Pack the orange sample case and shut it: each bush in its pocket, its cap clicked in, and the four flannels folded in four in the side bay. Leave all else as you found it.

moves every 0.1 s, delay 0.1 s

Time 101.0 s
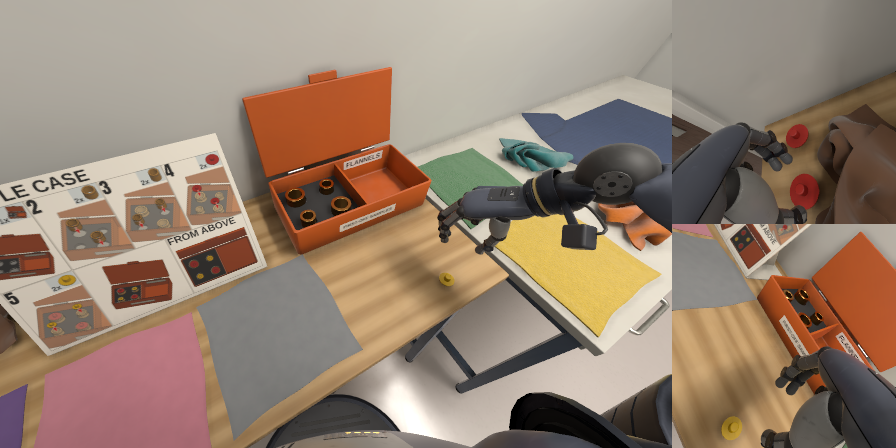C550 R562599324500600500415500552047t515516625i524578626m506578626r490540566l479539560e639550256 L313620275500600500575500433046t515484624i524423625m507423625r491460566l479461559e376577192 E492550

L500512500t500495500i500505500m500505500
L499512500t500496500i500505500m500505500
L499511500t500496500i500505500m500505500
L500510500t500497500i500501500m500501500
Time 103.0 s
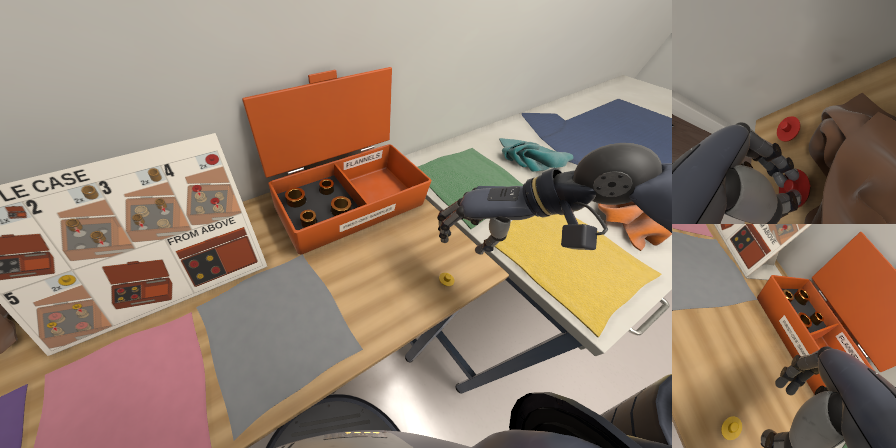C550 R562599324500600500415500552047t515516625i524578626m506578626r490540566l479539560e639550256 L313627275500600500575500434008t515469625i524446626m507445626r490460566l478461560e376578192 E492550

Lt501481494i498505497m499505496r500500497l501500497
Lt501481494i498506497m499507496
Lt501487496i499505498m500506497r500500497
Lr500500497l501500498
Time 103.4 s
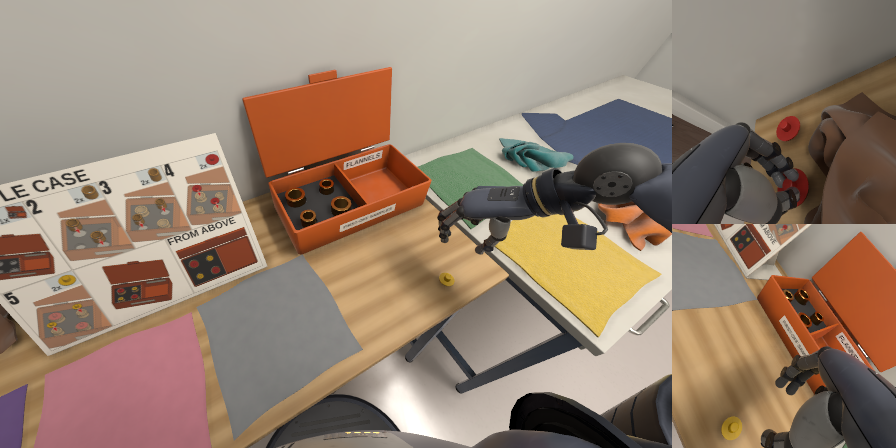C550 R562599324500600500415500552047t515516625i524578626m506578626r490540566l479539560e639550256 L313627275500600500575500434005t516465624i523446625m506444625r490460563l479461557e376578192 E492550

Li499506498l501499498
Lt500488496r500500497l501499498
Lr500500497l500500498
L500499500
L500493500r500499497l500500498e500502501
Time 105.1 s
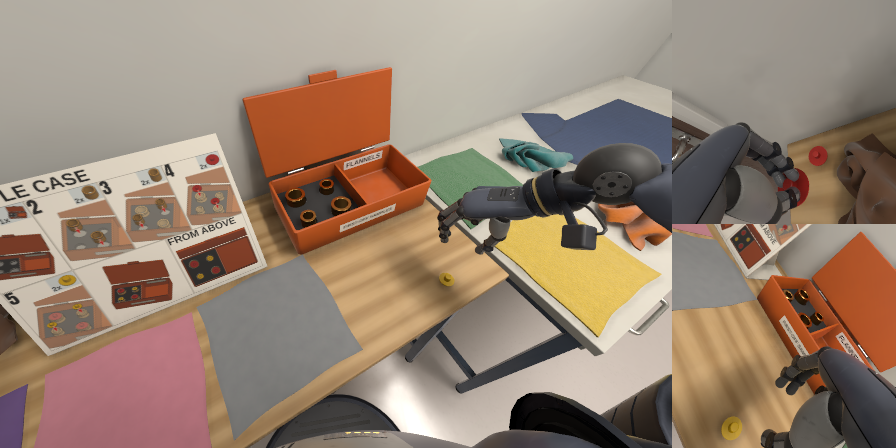C550 R562599324500600500415500552047t515516625i524578626m506578626r490540566l479539560e639550256 L317591276500600500574500433005t516465624i524446625m506444625r490457556l478458551e373572196 E492550

L539474508500503500500t499487496m500507497
L543476508500503500500t499485495i498507497m499508496e499501503
L545478509500504499500t500483494i498508497m499509496
L546479511500504499500t500482493i498509496m499510495
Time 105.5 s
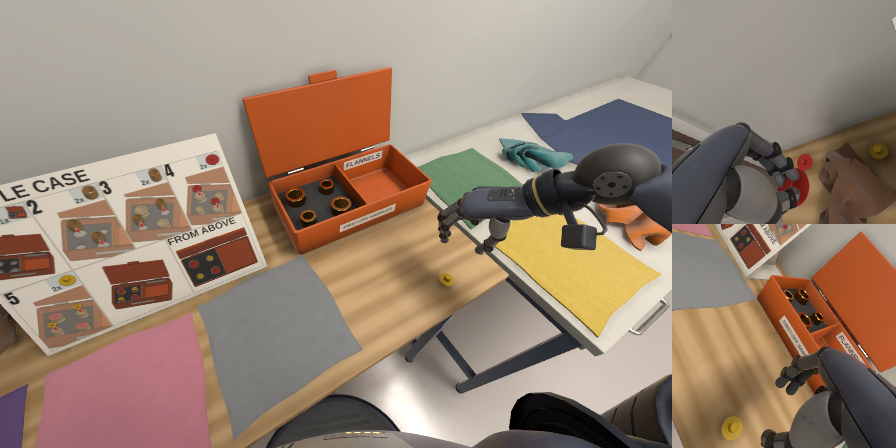C550 R562599324500600500415500552047t515516625i524578626m506578626r490540566l479539560e639550256 L333580279499600500571501429004t515465624i523446625m506444625r490457556l478458551e372571196 E492550

L546481511499504499500
L546482512500505500500e494493511
L547484514500506499500e493493514
L547487516500506499500e492489516
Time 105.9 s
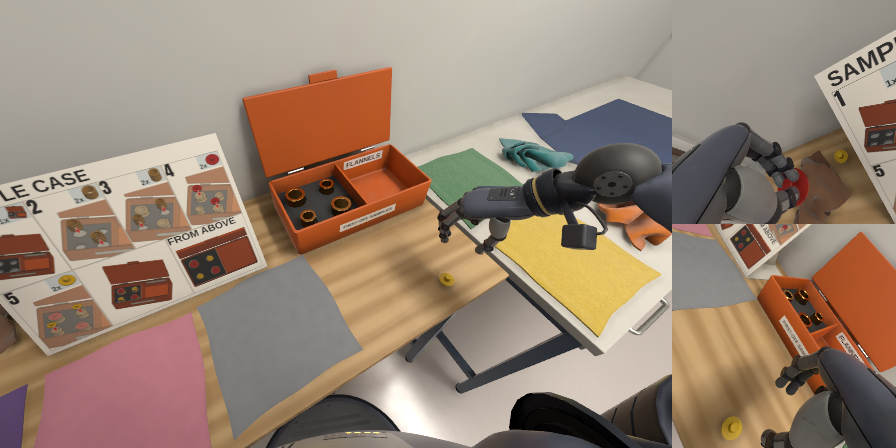C550 R562599324500600500415500552047t515516625i524578626m506578626r490540566l479539560e639550256 L352572284499600500566501425004t515464624i524447625m506444625r490457556l478458551e370568200 E492550

L547489518500506499500e491484517
L547492520500507499500e491481520
L547494521500508500500e491480521
L546497522500508500500e492478524
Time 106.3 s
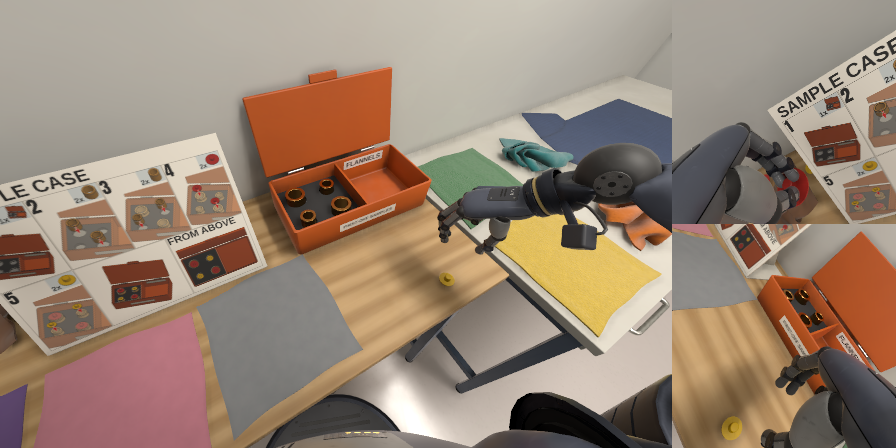C550 R562599324500600500415500552047t515516625i524578626m506578626r490540566l479539560e639550256 L373568292500600500558500419004t515464624i524447625m506444625r490457556l478458551e366561208 E492550

L545499523500508499500
L545499524500508499500
L545500524500508499500
L545500524500508500500
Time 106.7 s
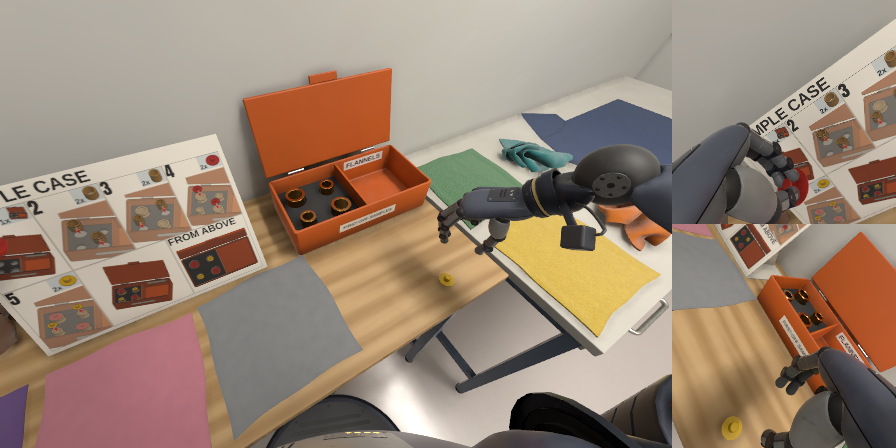C550 R562600324500600500415500552047t515516625i524578626m506578626r490540566l479539560e639550256 L392567302500600500549500413004t515464624i524447625m506444625r490457556l478458551e363550220 E492550

L545500525500509500500t500486495i498506498m500509496
L545500525500509499500t499489496i499505498m500507496
L545500524500508499500t499488496m500508496
L545500524501508500500t499486495i498507498m500509496e510471541
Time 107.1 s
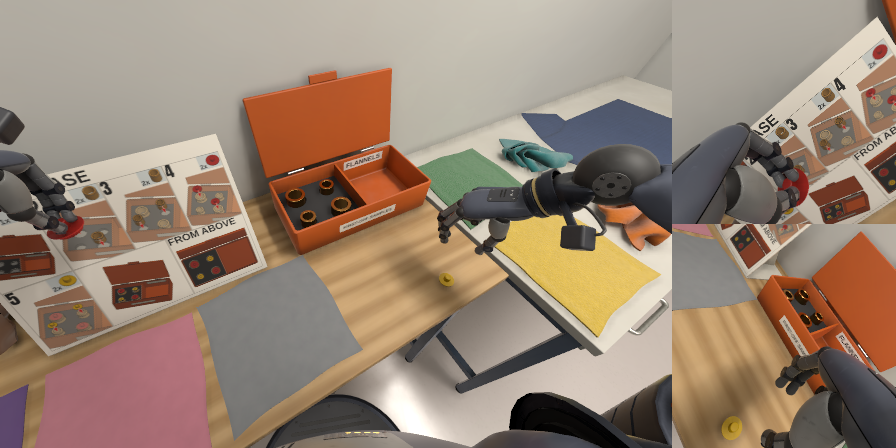C550 R562600324500600500415500552047t515516625i524578626m506578626r490540566l479539560e639550256 L411567312500600499537499407004t515465624i524446625m506444625r490457556l478458551e364537237 E492550

L545499524501508500500t499487496i498505498m500508497e513472541
L545499524500508499500t500486495m499508496e517474542
L545501525500508499500t500484494i499507497m499509495e519478542
L543502526501507500500t500486495i499506498m499508496e522481542
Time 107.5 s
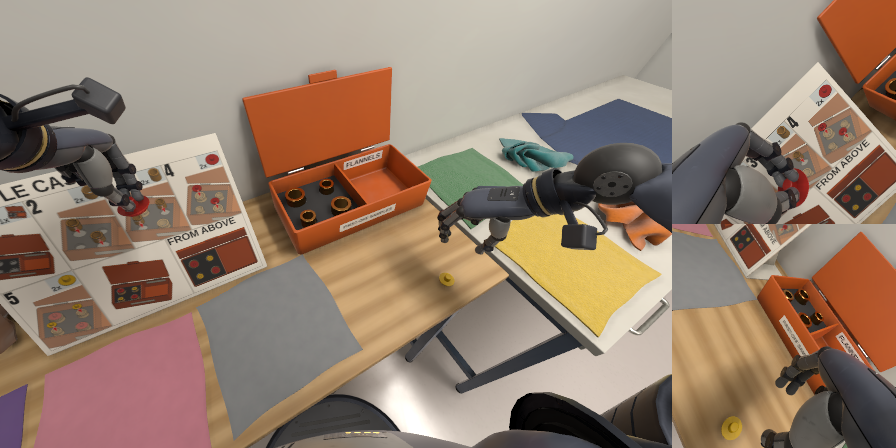C550 R562599324500600500415500552047t515516625i524578626m506578626r490540566l479539560e639550256 L430567322500600499526499403004t515465624i523446625m506444625r490457556l478458551e371526255 E492550

L542504527501506500500t500485494i499507497m500509495e525484542
L540505528500505499500t500483494i498507497m500510495e527487540
L537507529500503499500
L534509529
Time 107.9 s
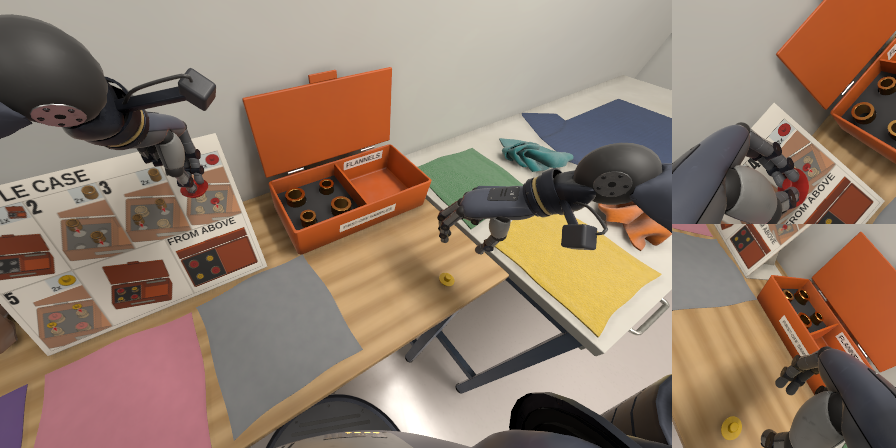C550 R562599324500600500415500552047t515516625i524578626m506578626r490540566l479539560e639550256 L448569334500600499518499402004t515465624i524447625m507444625r490457556l478458551e383520273 E492550

L532510530
L530512531
L529513532501499500500e532500530
L528514532501498500500
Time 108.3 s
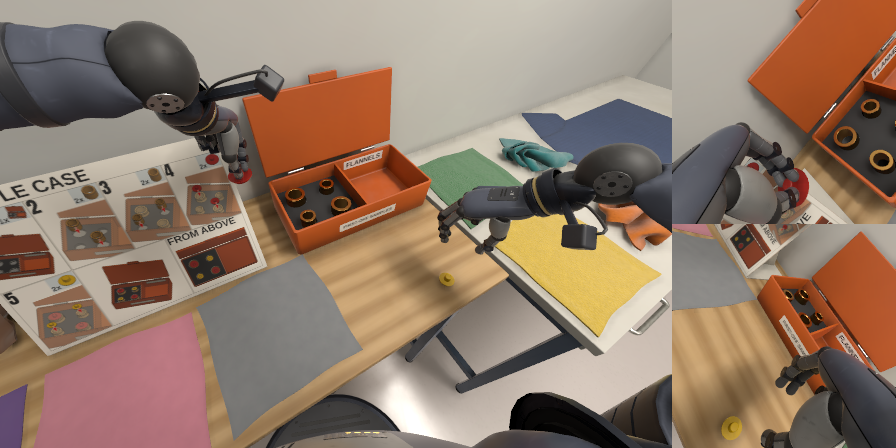C550 R562599324500600500415500552047t515516625i524578626m506578626r490540566l479539560e639550256 L462574347500600499518499402004t515465624i524447625m507444625r490457556l478458551e396520287 E492550

L528514532501497500500
L527514531501497500500
L524515530501498500500
L517518525
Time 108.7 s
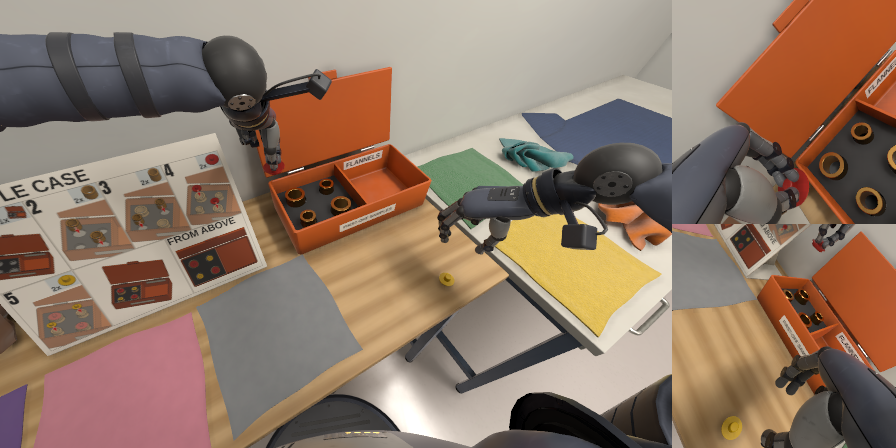C550 R562599324500600500415500552047t515516625i524578626m506578626r490540566l479539560e638550256 L473580361500600500521500402004t515465624i524447625m507444625r490457556l478458551e410523298 E492550

L510521519500499500500t501482494
L503524514e510511508
L499525511t501485495i498505498m499509496e505511506
L497526509t500488496i499504499m499508496e502513505
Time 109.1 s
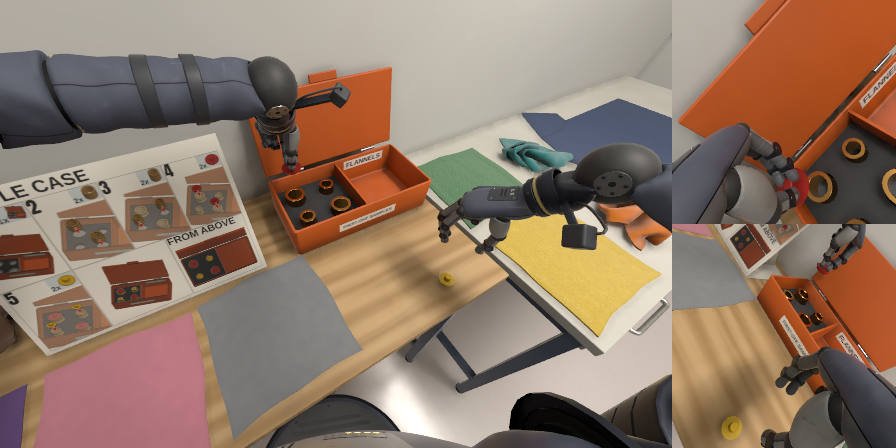C550 R562599324500600500415500552047t515516625i524578626m506578626r490540566l479539560e639550256 L477589369500600499523499403004t515464624i524447625m507444625r490457556l478458551e415528302 E492550

L496526508e501513504
L497522507i499505498
L498516506
L499509503
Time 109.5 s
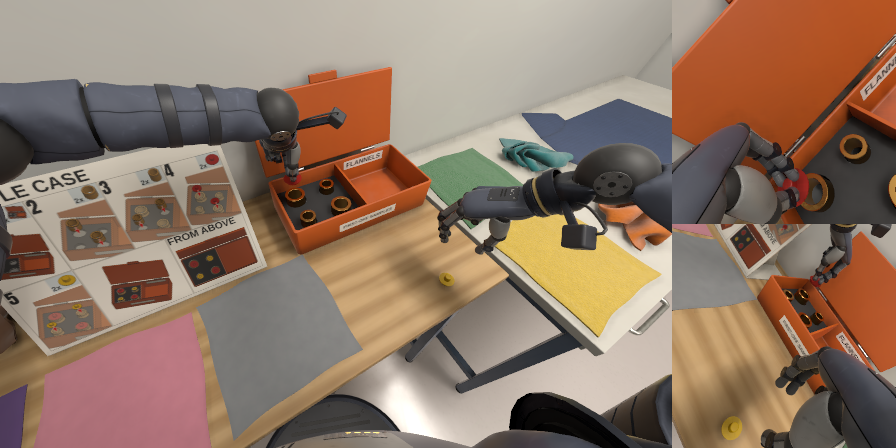C550 R562599324500600500415500552047t515516625i524578626m506578626r490540566l479539560e639550255 L476599372500600499523499403004t515464624i524446625m506444625r490457556l478458551e416533304 E492550

hold
hold
L500505499
L499509499
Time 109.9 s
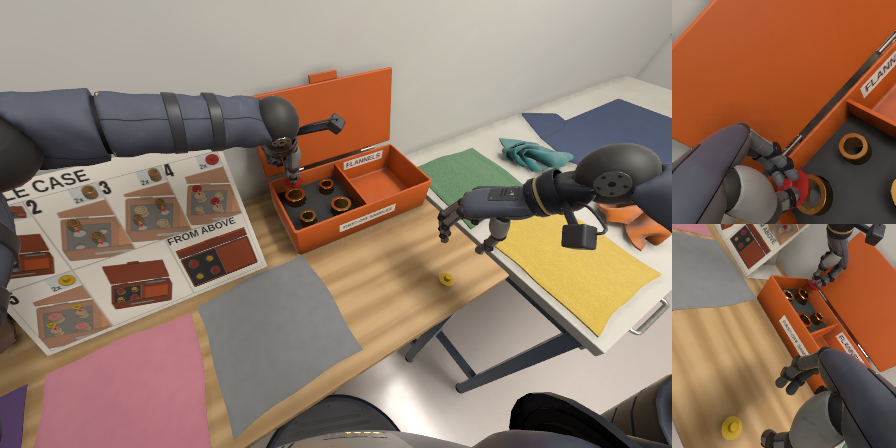C550 R562599324500600500415500552047t515516625i524578626m506578626r490540566l479539560e639550256 L476601373500600500523500403004t515464624i524446625m506444625r490457556l478458551e416534304 E492550

L499512499
L499512499
L500512499
L500510499
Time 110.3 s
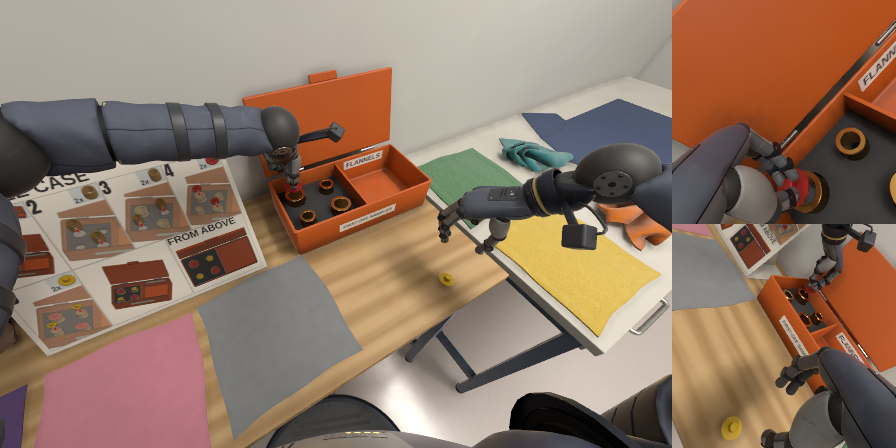C550 R562599324500600500415500552047t515516625i524578626m506578626r490540566l479539560e639550256 L476606372500600500523500403004t515464624i524446625m506444625r490457556l478458551e416537304 E492550

L500506499
L500502500
hold
hold
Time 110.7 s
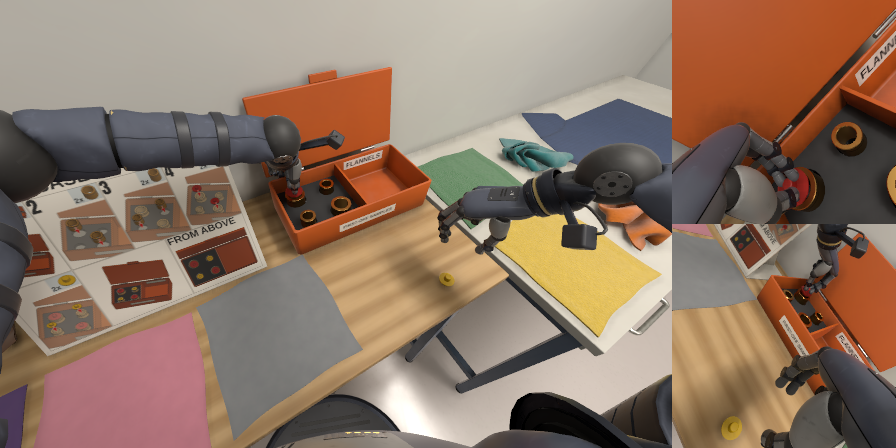C550 R562599324500600500415500552047t515516625i524578626m506578626r490540566l479539560e639550256 L476608372500600500523500403004t515464624i524446625m506444625r490457556l478458551e416538305 E492550

L500500500
L501501500
L501502500
L500502500
L499502500
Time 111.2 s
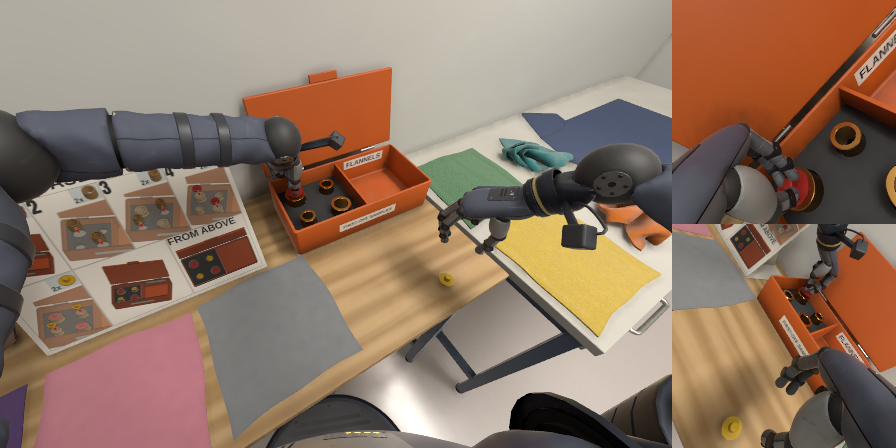C550 R562599324500600500415500552047t515516625i524578626m506578626r490540566l479539560e639550256 L476609372500600500523500403004t515464624i524446625m506444625r490457556l478458551e416539305 E492550

L499502500
L500502500
L500502500
L500502500
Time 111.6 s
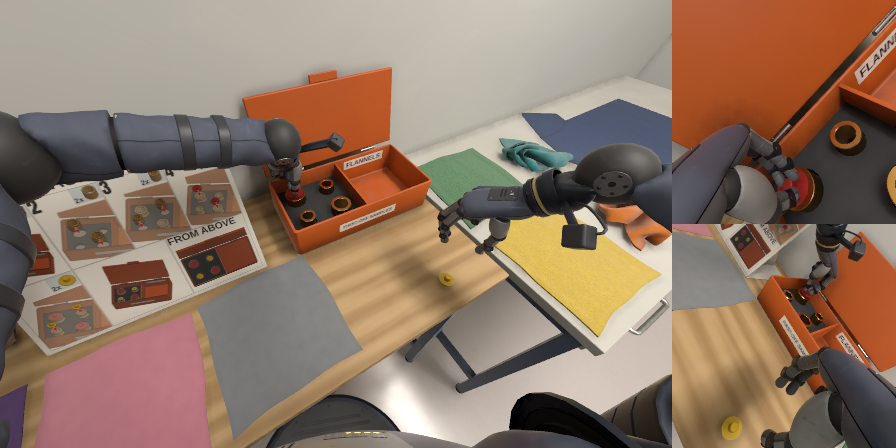C550 R562599324500600500415500552047t515516625i524578626m506578626r490540566l479539560e639550256 L476610372500600500523500403004t515464624i524446625m506444625r490457556l478458551e416539305 E492550

L500502500
hold
hold
hold
L500501499t501488496m499509496
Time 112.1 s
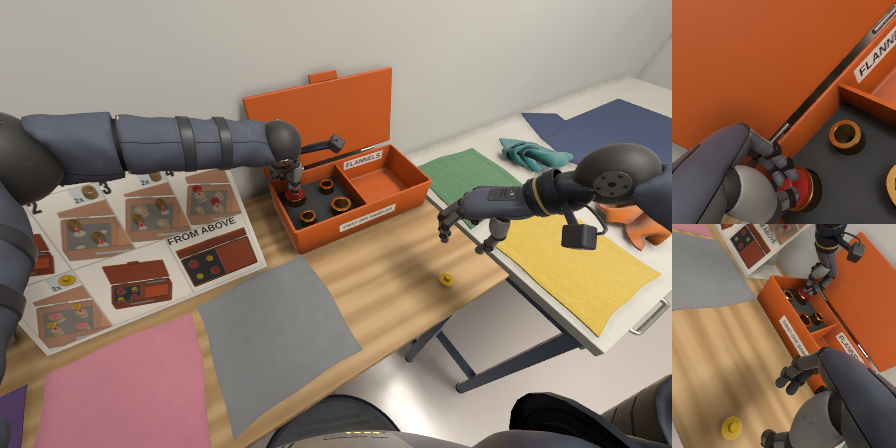C550 R562599324500600500415500552047t515516625i524578626m506578626r490540566l479539560e639550256 L476610372500600500523500403004t515464624i524446625m506444625r490457556l478458551e416539305 E492550

L500502499
L500503500
L500503500
Lt501486495m500509495
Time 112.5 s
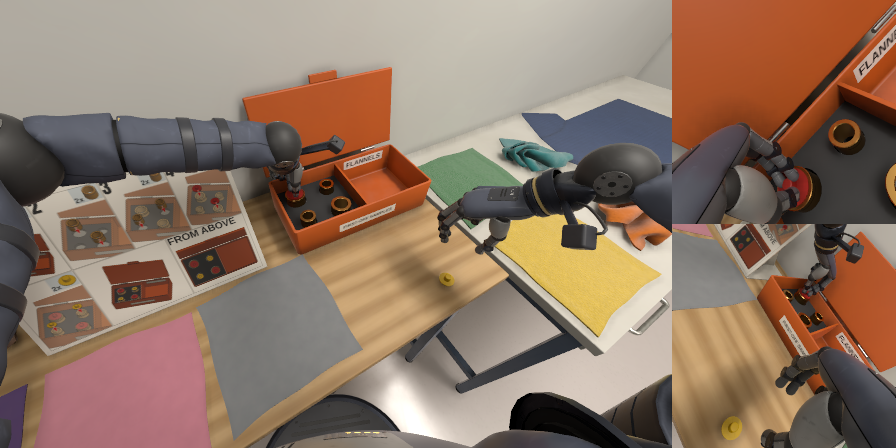C550 R562599324500600501415500552047t515516625i524578626m506578626r490540566l479539560e639550256 L476611373500600500523500403004t516464624i524446625m506444625r490457556l478458551e417540305 E492550

L500504500t501484494i498506498m500510495
Lt501482493i498507497m500511494
hold
Lm499511494
Lm499510495
hold
L500505499m499511494
L500506499
L500507499
L500508499
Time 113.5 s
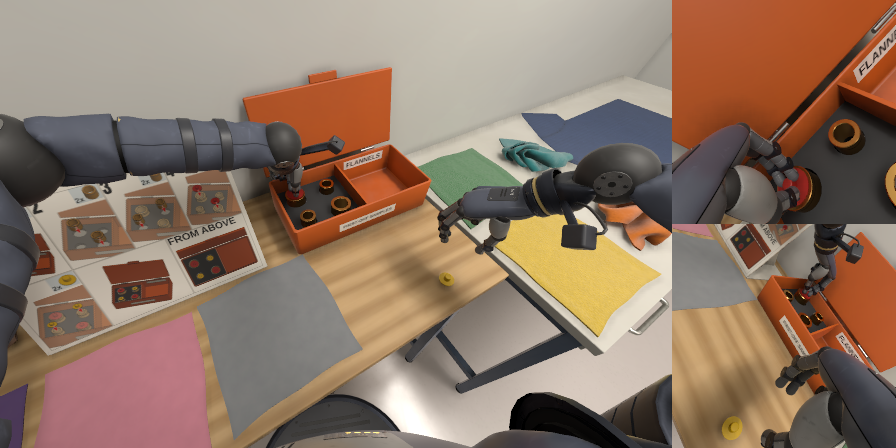C550 R562599324500600501415500552047t515516625i524578626m506578626r490540566l479539560e639550256 L476611373500600500523500403004t516464624i523446625m506444625r490457556l478458551e416540305 E492550

L500509500
L500510500
hold
hold
L500508499
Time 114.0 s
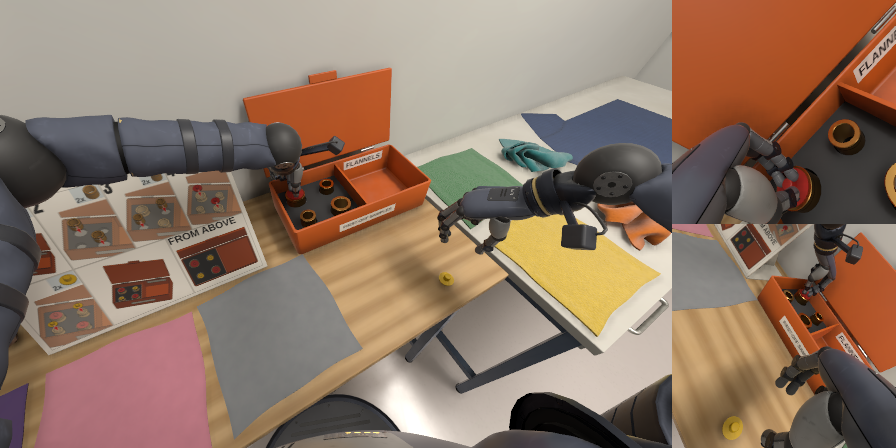C550 R562599324500600501415500552047t515516625i524578626m506578626r490540566l479539560e639550256 L476611373500600501523501403004t516464624i523446625m506444624r490457556l478458551e416540306 E492550

L500506499e501498500
L500504500
L500503500
L500501499
